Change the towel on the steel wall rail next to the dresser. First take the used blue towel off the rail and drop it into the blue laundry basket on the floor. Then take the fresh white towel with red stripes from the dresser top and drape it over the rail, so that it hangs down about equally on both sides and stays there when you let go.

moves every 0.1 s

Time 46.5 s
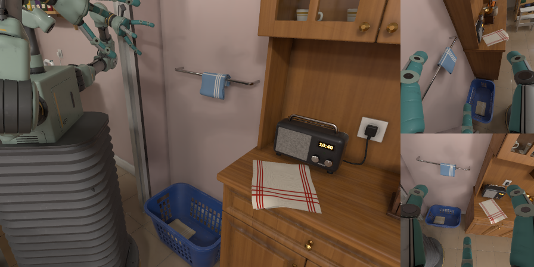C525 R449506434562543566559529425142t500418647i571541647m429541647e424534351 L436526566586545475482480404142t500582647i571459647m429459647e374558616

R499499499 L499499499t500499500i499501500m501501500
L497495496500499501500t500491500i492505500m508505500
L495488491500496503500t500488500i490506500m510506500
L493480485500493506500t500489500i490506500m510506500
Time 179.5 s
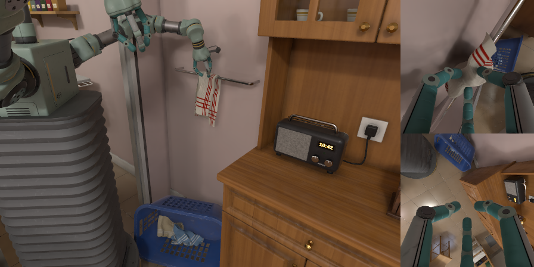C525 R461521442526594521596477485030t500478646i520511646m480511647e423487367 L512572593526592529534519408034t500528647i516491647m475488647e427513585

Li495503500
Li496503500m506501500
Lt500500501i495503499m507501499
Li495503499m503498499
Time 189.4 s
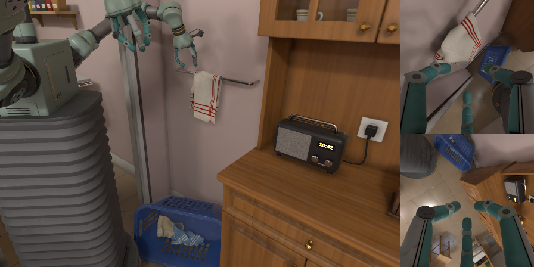C525 R461521442526594521596477485030t500478646i520511646m480511647e423487367 L491553571530590532555511417066t500541646i535479647m464479646e413499589

hold
hold
hold
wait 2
R498500499
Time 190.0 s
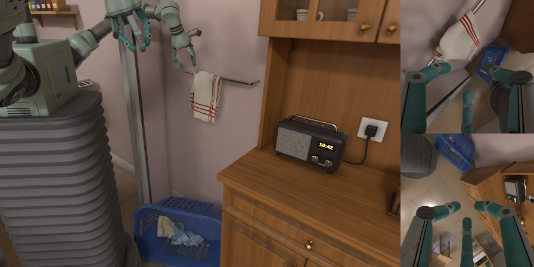C525 R461521443526594521596477485030t500478646i520511646m480511647e423487367 L490553570530590532557510418066t500541646i535479647m464479646e412499589

R498502499 L498501500
R499506499e502507501 L499505500e503507499
R499510500e502512501 L499510500e503512499
R499515500e502517502 L499515499e503518498
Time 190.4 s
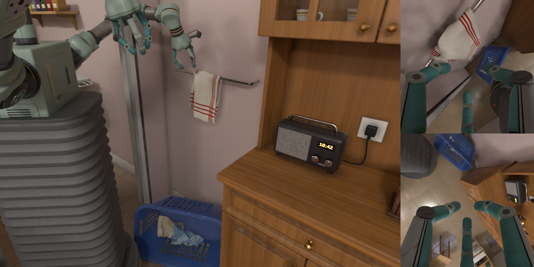C525 R461523442526594521596477485030t500478646i520511646m480511647e423488367 L490556570530590532557510418066t500541646i535479647m464479646e413500590

R499518500e502521502 L499518499e502521498
R499522499e501525502 L499522499e502525498
R498526499e502528501 L498526499e502528498
R498530499e502530500 L498529500e503530499
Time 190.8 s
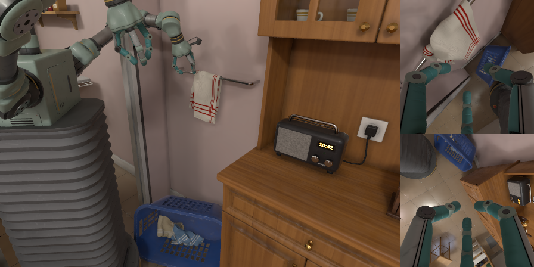C525 R461531442526594521596477485030t500478646i520511646m480511647e423496367 L490564570530590532557510418066t500541646i535479647m464479646e413508590

R498532500e503531500 L498531500e503531500
R499531500e503530500 L499530500e503531500
R499528500e502529501 L499528499e503529499
R499525499e502528501 L499526499e503528498
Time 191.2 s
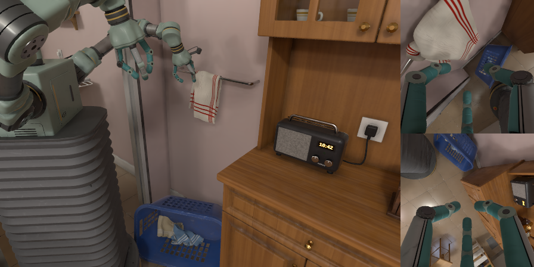C525 R461542443526594521596477485030t500478646i520511646m480511647e423505366 L490574570530590532557510418066t500541646i535479647m464479646e413517590

R498525499e502528501 L499525499e502527498
R498525499e502528501 L498525499e502528499
R498526499e502528501 L499526500e502528499
R499526500e501527501 L499525500e502528499
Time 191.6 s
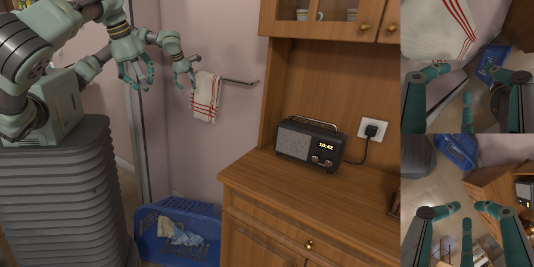C525 R461549442526594521596477485030t500478646i520511646m480511647e423514366 L490581570530590532557510418066t500541646i535479647m464479646e413526590

R499526500e502527501 L499526500e502528499
R499524500e501526502 L499523499e502527498
R499525499e501527501 L498525499e502528499
R499525499e501527501 L499525499e502527498
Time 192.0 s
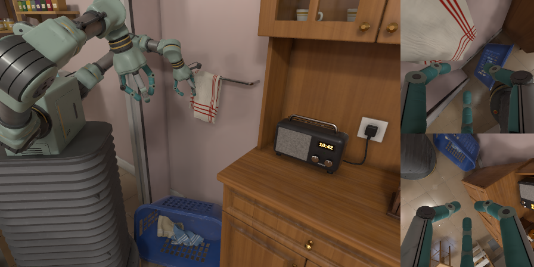C525 R461559443526594521596477485030t500478646i520511646m480511647e423523366 L490591570530590532557510418066t500541646i535479647m464479646e413535590

R499525499e502528501 L499525500e502527499
R499525500e502527501 L499525500e502527499
R499525500e502527501 L499524500e502527499
R498525500e502527501 L499525499e502527499
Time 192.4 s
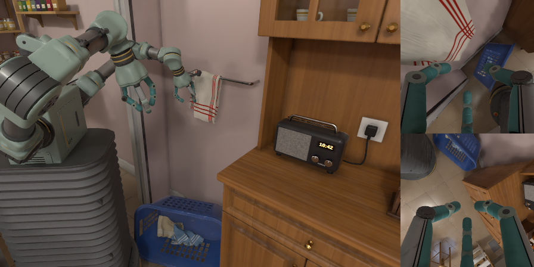C525 R461567443526594521596477485030t500478646i520511646m480511647e423531367 L490600570530590532557510418066t500541646i535479647m464479646e413543590

R498526500e501527501 L499525499e502527499
R498526499e501527501 L499525499e502528499
R499526499e501528501 L499525500e502528499
R499527499e502529501 L499527500e502529499
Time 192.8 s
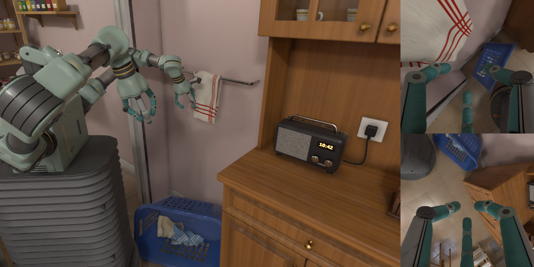C525 R461576442526594521596477485030t500478646i520511646m480511647e423540366 L490608570530590532557510418066t500541646i535479647m464479646e413552590

R499526500e502529501 L499527500e502529499
R499528500e502529501 L498528499e502529499
R499527500e502529501 L498527499e502529499
R499528499e502529501 L499527499e502529499
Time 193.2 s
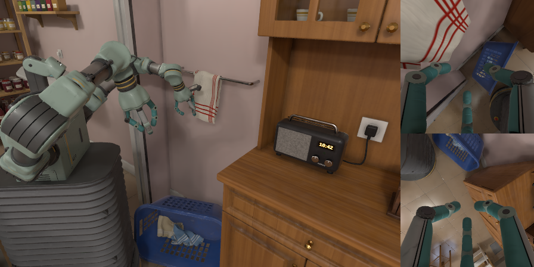C525 R461584443526594521596477485030t500478646i520511646m480511647e423549367 L490617570530590532557510418066t500541646i535479647m464479646e413561590

R499526499e501528501 L499526500e502528499
R499527499e501528501 L499526500e502528499
R499525500e501528501 L499525500e502528499
R499526500e501528501 L499525500e502528499
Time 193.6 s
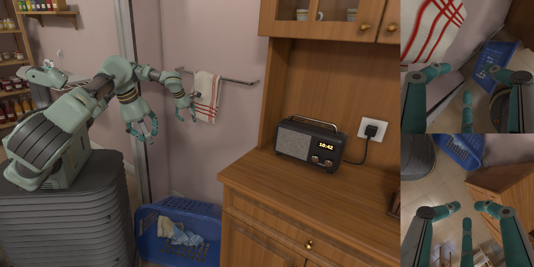C525 R461593442526594521596477485030t500478646i520511646m480511647e423558366 L490626570530590532557510418066t500541646i535479647m464479646e413570590

R499527500e502529501 L499526500e502529499
R499527499e501529501 L499526499e502529499
R499527499e501529501 L499527499e502529499
R499527499e501529501 L499527499e502529499
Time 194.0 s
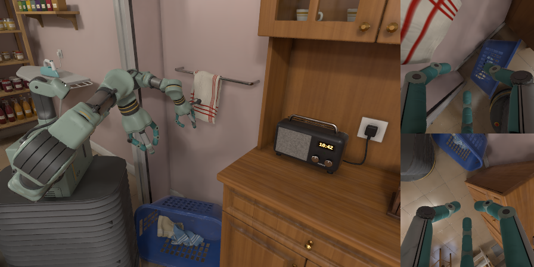C525 R461603442526594521596477485030t500478646i520511646m480511647e423567367 L490636570530590532557510418066t500541646i535479647m464479646e413579590

R498526500e502529501 L499526500e502528499
R498526500e502528501 L499525500e502528499
R499525500e502527501 L499525500e502527499
R499525500e501526501 L499525499e502527499
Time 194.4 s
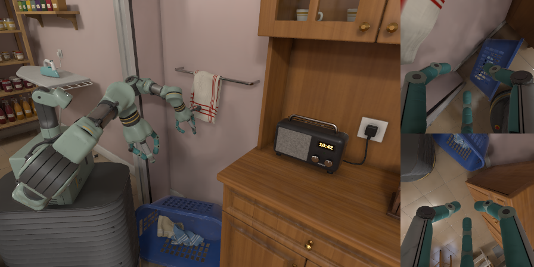C525 R461612443526594521596477485030t500478646i520511646m480511647e423576367 L490644570530590532557510418066t500541646i535479647m464479646e413588590

R499523500e501526501 L499523499e502526499
R499520499e500524502 L499520499e501524498
R499516499e500521502 L499516500e501521498
R499512499e500516502 L499511500e501516498
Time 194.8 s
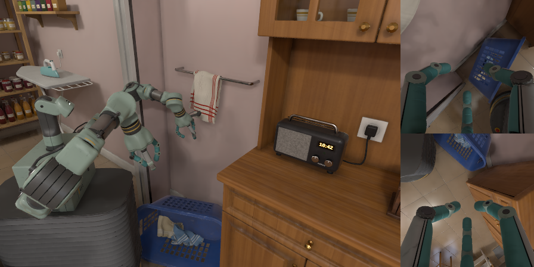C525 R461619442526594521596477485030t500478646i520511646m480511647e423584367 L490651570530590532557510418066t500541646i535479647m464479646e413596590

R499508500e501511502 L499507500
hold
hold
hold
L499501499t500501500i501499500m499500500
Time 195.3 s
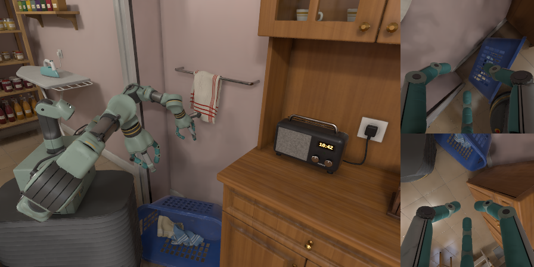C525 R461620443526594521596477485030t500478646i520511646m480511647e423586367 L490653570530590532557510418066t500541646i535479647m464479646e413599589

L497506495501499500500t500508500i508496500m493496500
L495514489502499500500
L492525479504498500500i506497500
L489535471506497500500
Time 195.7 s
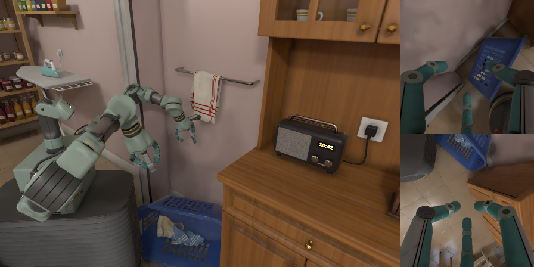C525 R461620443526594521596477485030t500478646i520511646m480511647e423586367 L489655568530590533557511419079t500548646i541476647m459476646e414599589

L487544464507496501500
L485550461508496501500
L484553458508496501500
L483554458508496501500
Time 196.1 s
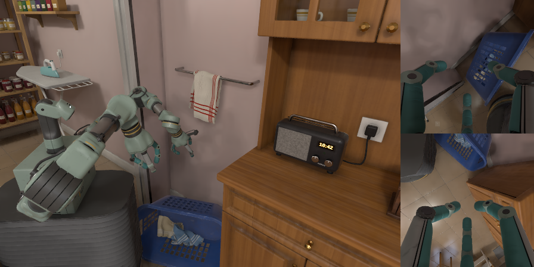C525 R461621442526594521596477485030t500478646i520511646m480511647e423587367 L485672556527586543561519423082t500549646i542476647m458476646e424602582

L483554457508496501500
L483554457508496501500
L483554458508496500500
L484555459508496500500
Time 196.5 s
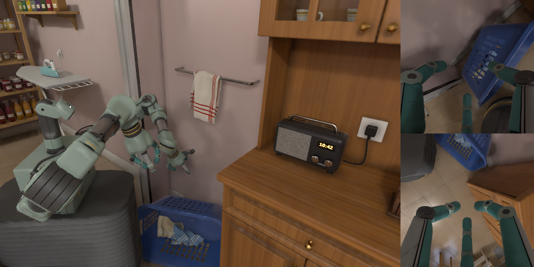C525 R461621442526594521596477485030t500478646i520511646m480511647e423587367 L479689542524582552564526428082t500549646i542476647m458476646e438609568

L485556462508496500500
L487557465508496500500
L489556471508496500500
L491553476507496499500
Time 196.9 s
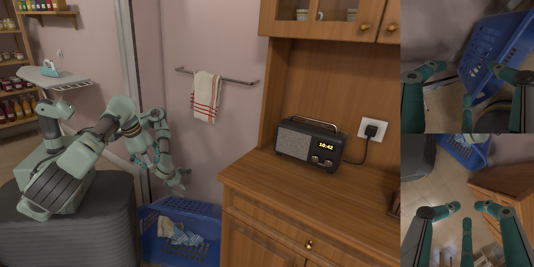C525 R461621442526594521596477485030t500478646i520511646m480511647e423586367 L475708530522577560568533434082t500549646i542476647m458476646e449622551

L492551480506496499500
L494550484506497498500
L495551487506497498500
L496551490507498498500
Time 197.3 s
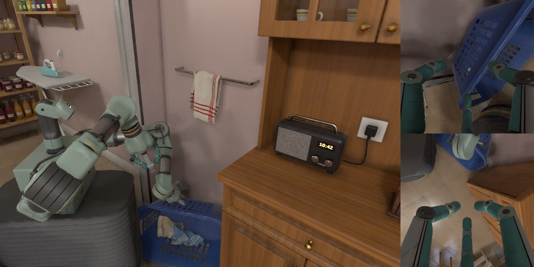C525 R461621442526594521596477485030t500478646i520511646m480511647e423587367 L473725525520572567571537440082t500549646i542476647m458476646e454636538

L497551491507497498500
L498551492507498498500
L498551493506497498500
L498549494506498498500
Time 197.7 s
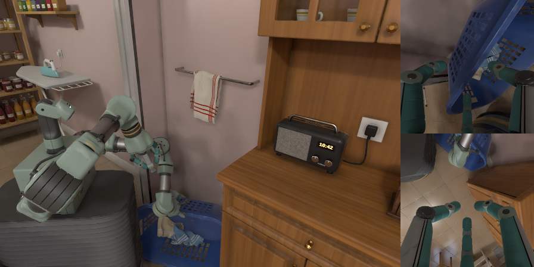C525 R461621442526594521596477485030t500478646i520511646m480511647e423587367 L473742522519565573573540445082t500549646i542476647m458476646e454652527

L498541495505498498500
L498531496504499498500
L499518497
L499509499
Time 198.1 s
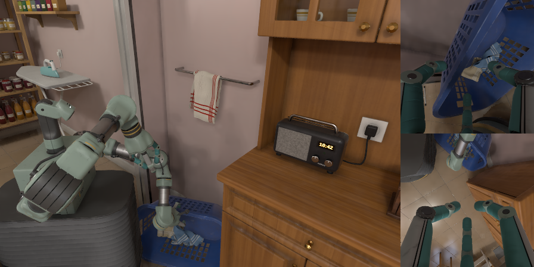C525 R461621442526594521596477485030t500478646i520511646m480511647e423587367 L472753521519561577575542449082t500549646i542476647m458476646e452664520

hold
hold
hold
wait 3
L501499501
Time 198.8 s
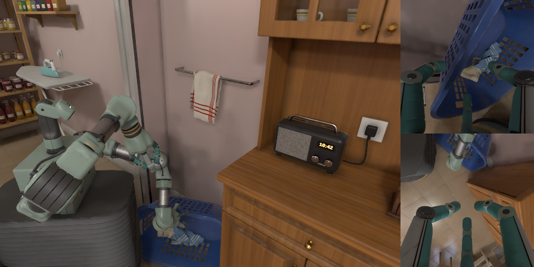C525 R461621442526594521596477485030t500478646i520511646m480511647e423587367 L472754521519561577575541449082t500549646i542476647m458476646e452665520

hold
hold
L500499501
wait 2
L501502508e499505508
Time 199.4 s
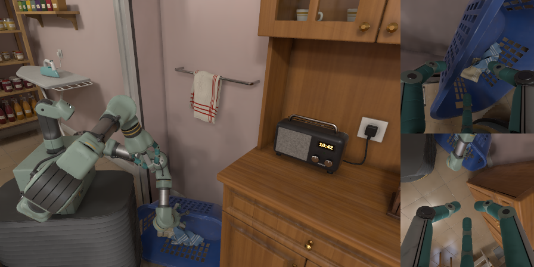C525 R461621442526594521596477485030t500478646i520511646m480511647e423587367 L473754521519561577575541449082t500549646i542476647m458476646e452665520

L504504515
L505508523
L507509527t500496500i496502500m504502500
L507510530t500495500m504503500
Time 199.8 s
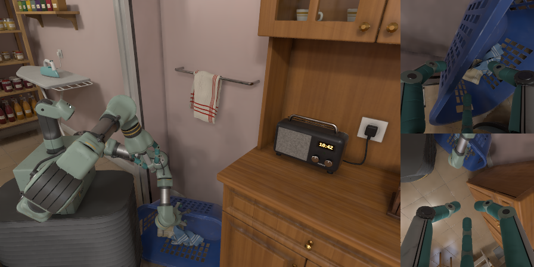C525 R461621442526594521596477485030t500478646i520511646m480511647e423587367 L474757527519561577575541449081t500548646i542476647m458476646e451666525

L507510529t500495500i496502500m504503500
L507509527499499500500t500495500i496502500m504503500
L506508523t500495500i496502500m504502500
L504504517t500495500i496503500m504502500
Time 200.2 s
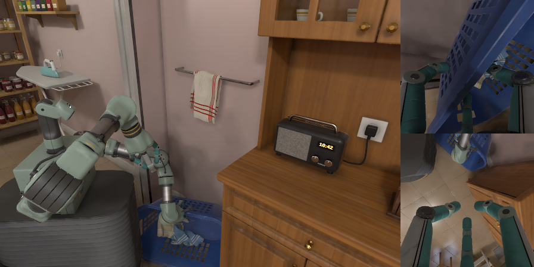C525 R461621442526594521596477485030t500478646i520511646m480511647e423587367 L476760535518561577575541449071t500543646i538478647m462479646e451668531

Lt500495500i496503500m504502500
Lt500495500i496503500m504502500
Lt500495500i496502500m504502500
Lt500495500i495502500m504502500
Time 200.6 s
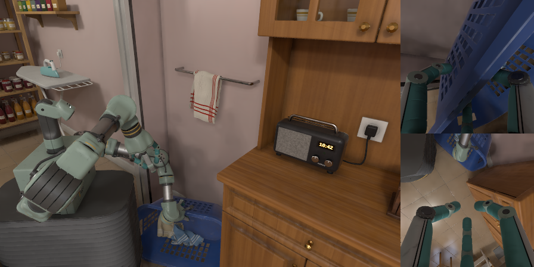C525 R461621442526594521596477485030t500478646i520511646m480511647e423587367 L477761538518562577575541449059t500536646i533481647m467481646e450668533

Lt500495500i495502500m504502500
Lt500495500i496502500m504502500
Lt500495500i496503500m504502500
Lt500495500i496503500m504502500
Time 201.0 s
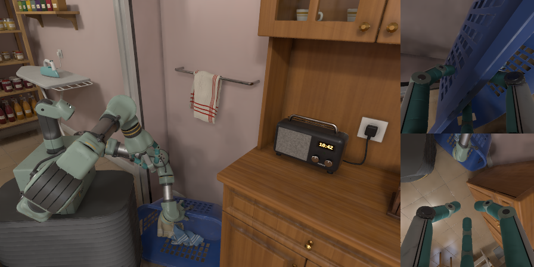C525 R461621442526594521596477485030t500478646i520511646m480511647e423587367 L477761538518562577575541449048t500530646i528484647m471483646e450668533

Lt500495500i496503500m504502500
Lt500495500i496502500m504502500
Lt500495500i496502500m504502500
Lt500495500i496502500m504502500
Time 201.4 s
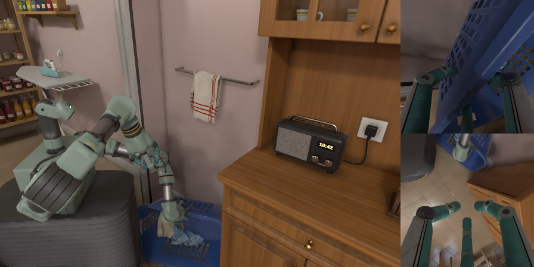C525 R461621442526594521596477485030t500478646i520511646m480511647e423587367 L477761538518562577575541449038t500525647i524487647m476486646e450668532

Lt500495500i496502500m504502500
Lt500494500i496502500m504502500
Lt500494499i496502500m504503500
Lt500493499i496503500m504503500
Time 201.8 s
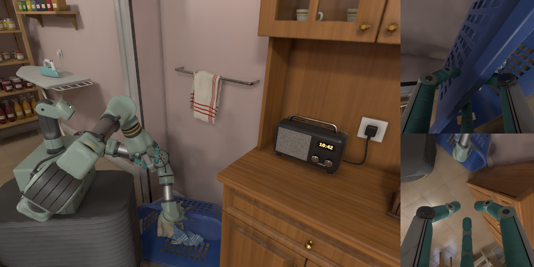C525 R461621442526594521596477485030t500478646i520511646m480511647e423587367 L477761538518562577575541449028t500521647i519489647m480488646e450669532

Lt500493499i496503500m504503500
Li496503500m504502500
Lt500493499i495502500m504502500
Lt500493499i495502500m504502500
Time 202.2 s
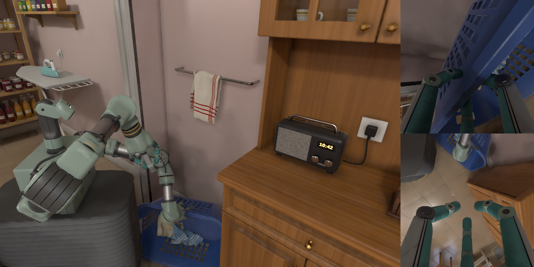C525 R461621442526594521596477485030t500478646i520511646m480511647e423587367 L477761538518562577575541449020t500517647i515492647m484491647e450669532

Lt500493499i495502500m504502500
Lt500493499i495503500m504503500
Lt500493499i495503500m505503500
Lt500492499i495503500m505503500
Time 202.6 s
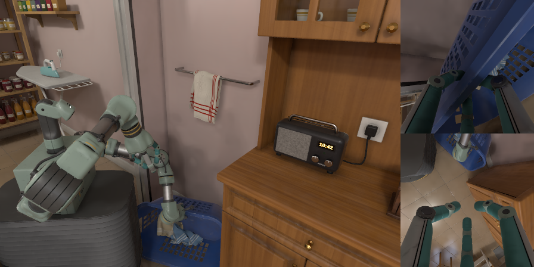C525 R461621442526594521596477485030t500478646i520511646m480511647e423587367 L477761538518562577575541449010t500513648i510494647m488493647e450669532

Lt500492499i499501500m505503500
Lm506503499
Li500502498m506503499
Lt500490495i489508494m508504495
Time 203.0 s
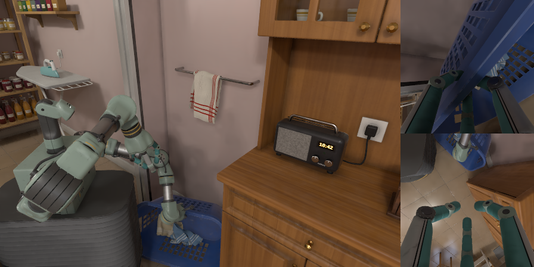C525 R461621442526594521596477485030t500478646i520511646m480511647e423587367 L477761538518561577575541449004t500509649i510493648m493496647e450669532

Lt500482489i478514486m518509487
Lt500474482i470519476m526514477
Lt500474482i469519474m526515477
hold
Lt500476484i470519475
hold
hold
L500497499
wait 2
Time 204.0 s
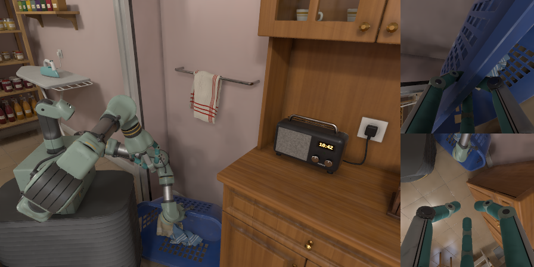C525 R461621442526594521596477485030t500478646i520511646m480511647e423587367 L477761538518561577575542449000t500506647i508493647m495497645e450669532

L496495499498502500500
L492493500497503500500
L489491501496504501500
L488490501496504501500
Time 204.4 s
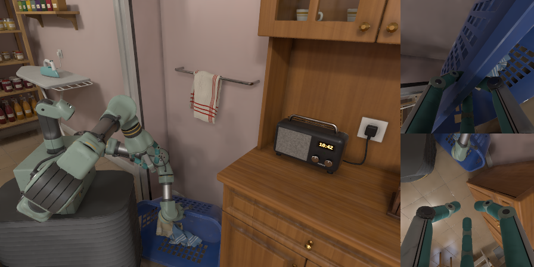C525 R461621442526594521596477485030t500478646i520511646m480511647e423587367 L475760538520562576574542446000t500506647i508493647m495498645e451667534

L488490501496504502500
L488488501496504502500
L489488502496505502500
L489488503496505502500
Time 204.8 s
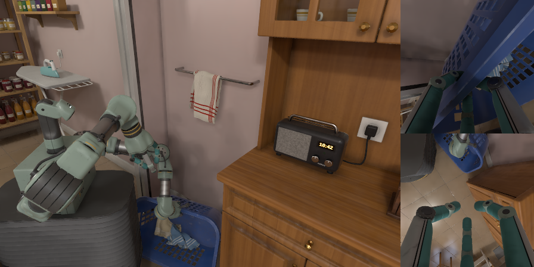C525 R461621442526594521596477485030t500478646i520511646m480511647e423587367 L472757538522566572569541441000t500506647i508494647m495498645e451663538

L490489505496506502500
L491489507496506503500
L493489509497507503500
L495489510497507504500
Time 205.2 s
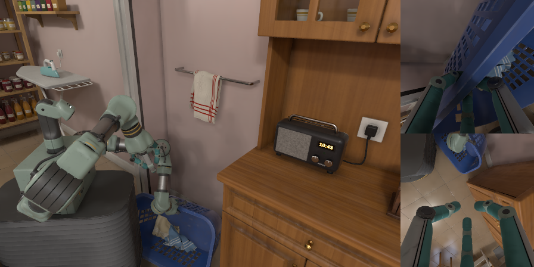C525 R461621442526594521596477485030t500478646i520511646m480511647e423587367 L469755540525569568563541434000t500506647i508494647m494498645e451659543

L498490510497507503500
L500490510497506503500m526514478
L502490511498506503500
L503491511498506503500
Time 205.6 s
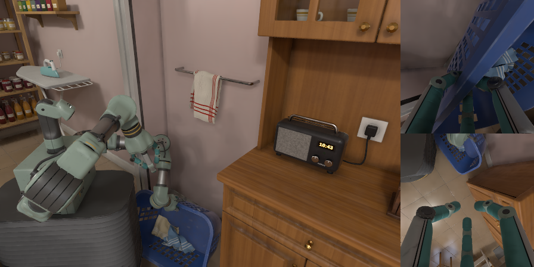C525 R461621442526594521596477485030t500478646i520511646m480511647e423587367 L469753543528572563556541428000t500506647i508494647m494498645e451655549

L505491511499505503500
L506492510499505502500
L507492509499504502500
L507492509498504501500
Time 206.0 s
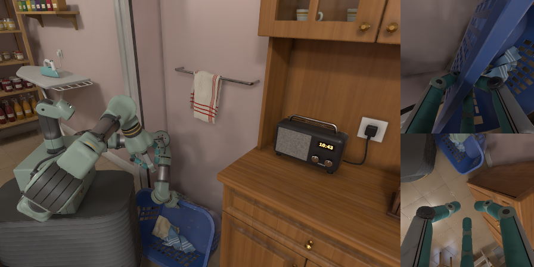C525 R461621442526594521596477485030t500478646i520511646m480511647e423587367 L471751547529574561551542425000t500506647i507494647m494499645e450652553

L508492509498504501500
L508492509498504501500i472519476
L508493509499504501500
L507493508499504501500
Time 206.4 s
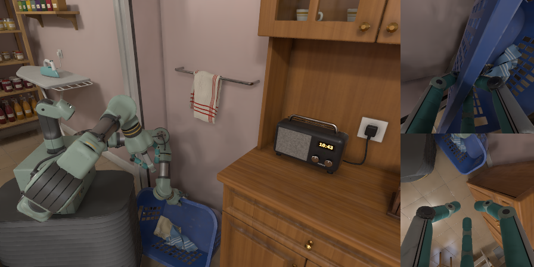C525 R461621443526594521596477485030t500478646i520511646m480511647e423587367 L474750550531576558547541422000t500507647i507494647m494499645e449650558

L505494506
hold
hold
hold
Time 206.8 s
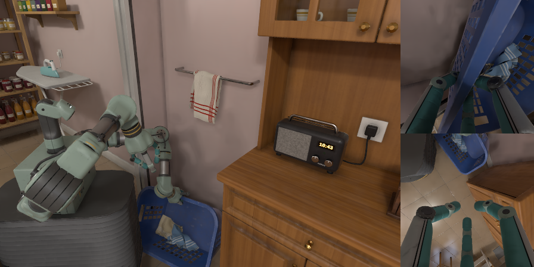C525 R461621443526594521596477485030t500478646i520511646m480511647e423587367 L475750552532576556545540420000t500507647i506494647m493499645e448649560

hold
hold
L499492499497502500500m527512478
L497488498494505500500
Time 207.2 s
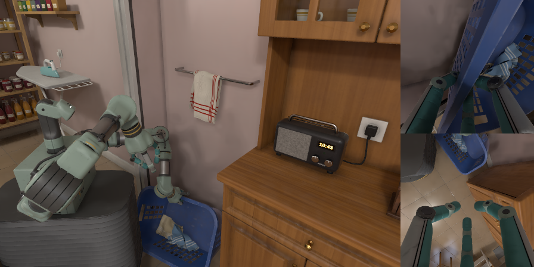C525 R461621442526594521596477485030t500478646i520511646m480511647e423587367 L475750552532576556544540420000t500507647i507494647m493499645e448648560

L496486497491507500500
L493487496491508501500
L493490495491508502500
L492492494492507502500
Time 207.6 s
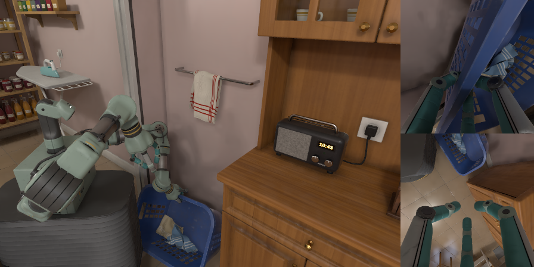C525 R461621443526594521596477485030t500478646i520511646m480511647e423587367 L474747550536582546537532413000t500507647i507494647m494499645e445644567

L491495494493506503500
L492496495494505503500
L494497496496504502500
hold
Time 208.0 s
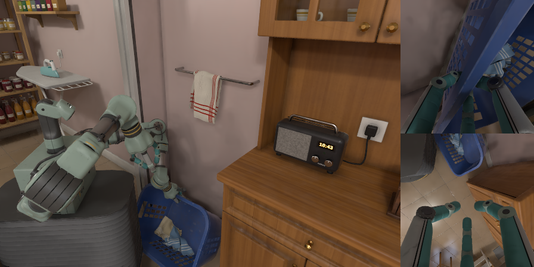C525 R461621443526594521596477485030t500478646i520511646m480511647e423587367 L472747549536585538531527409000t500507647i507494647m494499645e442643572

Li472520476
L499496499499500500500
hold
hold
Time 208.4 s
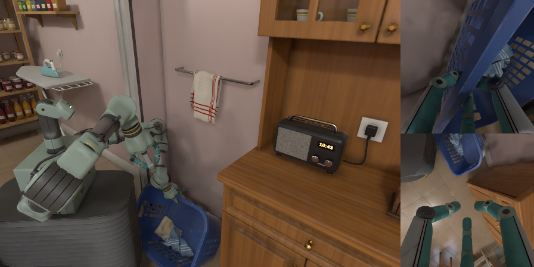C525 R461621443526594521596477485030t500478646i520511646m480511647e423587367 L472747548536586537530527408000t500507647i507494647m494499645e442644572

hold
hold
hold
hold
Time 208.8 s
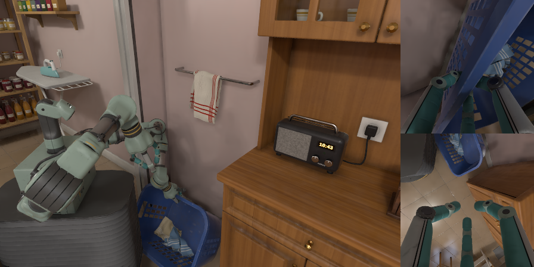C525 R461621443526594521596477485030t500478646i520511646m480511647e423587367 L472747548536586537530526408000t500507647i507494647m494499645e442644573

hold
hold
hold
hold
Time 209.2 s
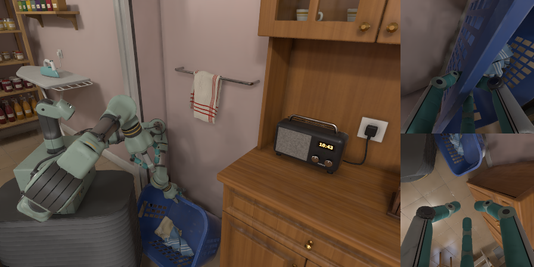C525 R461621443526594521596477485030t500478646i520511646m480511647e423587367 L472747548536586537530526408000t500507647i507494647m494499645e442644573

L501499500499499500500
L503502501
L505504503499498500500
L506504504499498500500
